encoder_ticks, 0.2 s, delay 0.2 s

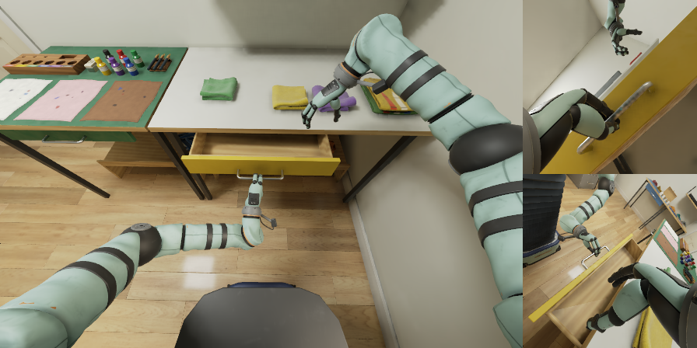R joints 87 48 -48 66 132 -110 -23, 628 -178 871, 0 -22 -98, -6 97 -22, 68, tips 13 -1 104, 18 79 105, 4 80 105. L joints 53 21 -85 79 -38 -104 151, 548 9 690, 94 -8 -33, -33 2 -94, 0, tips 12 -36 103, 17 -40 103, 4 -35 102. Torso joints 134. Base. Head 0 41. Camera 221 0 1224, 53 0 -85, 0 -100 0
3037,2591,1503,2795,3553,796,1790,68,13,-1,104,18,79,105,4,80,105,2648,2285,1076,2951,1611,861,3761,0,12,-36,103,17,-40,103,4,-35,102,134,0,0,2048,2049,2519

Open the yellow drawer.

3036,2592,1503,2798,3553,797,1790,68,13,0,105,17,79,106,4,80,105,2634,2288,1075,2977,1606,849,3747,0,19,-71,80,15,-19,90,5,-27,97,134,0,0,2048,2048,2518
